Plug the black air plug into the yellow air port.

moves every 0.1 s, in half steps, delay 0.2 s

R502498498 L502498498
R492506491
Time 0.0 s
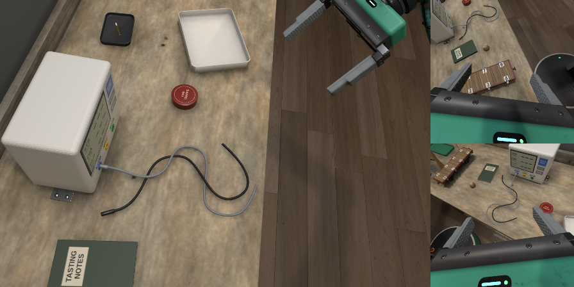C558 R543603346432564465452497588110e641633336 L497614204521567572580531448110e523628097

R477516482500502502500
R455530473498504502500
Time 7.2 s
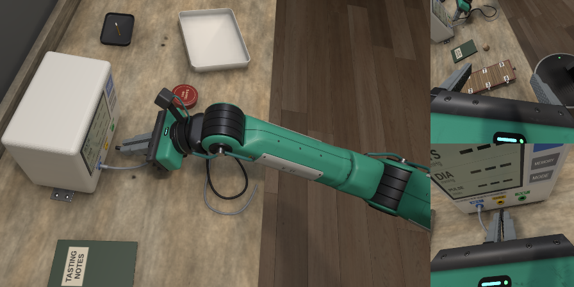C558 R468661337417555510513501599006e603657320 L497614204521567572580530448110e523628097

hold
hold
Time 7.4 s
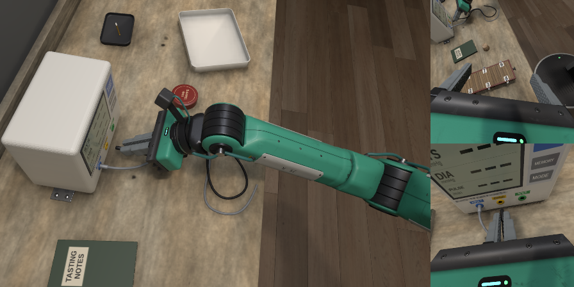C558 R469661337417555510513501599006e603657320 L497614204521567572580531448110e523628097

R493496497
R487494498502498502500
R489494498
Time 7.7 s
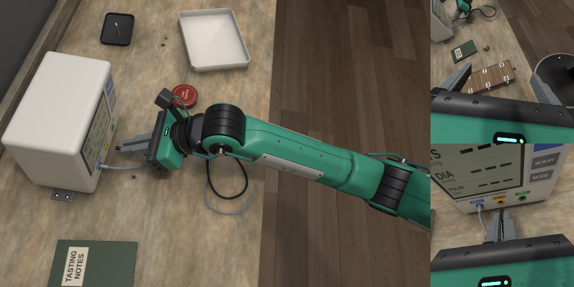C558 R468661337417555510513501599006e603657320 L497614204521567572580531448110e523628097

hold
hold
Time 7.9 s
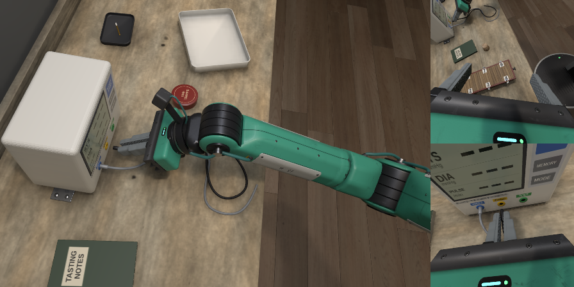C558 R467660337417554510512500599006e602656320 L497614204521567572580530448110e523628097

hold
hold
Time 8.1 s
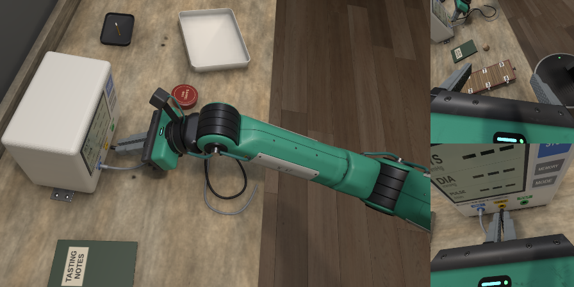C558 R466660337416554510512500599006e602656320 L497614204521567572580531448110e523628097

R500498500
R496498501500502500500
R494496501
R496496499
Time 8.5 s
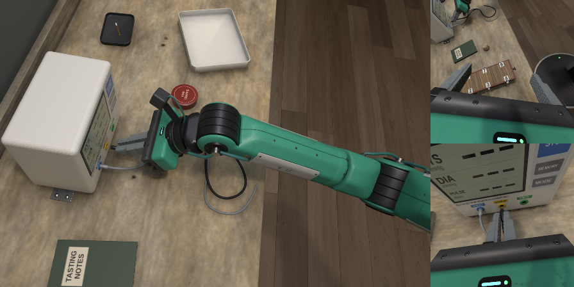C558 R466660337417554510512500599006e601657320 L497614204521567572580531448110e523628097

R496496499
R496496499
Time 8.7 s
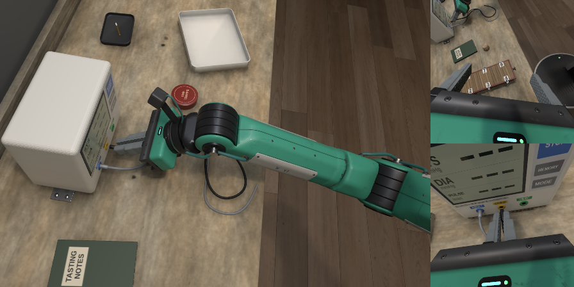C558 R465660338417554511513500599006e600657320 L497614204521567572580530448110e523628097

R496498499
R496498499
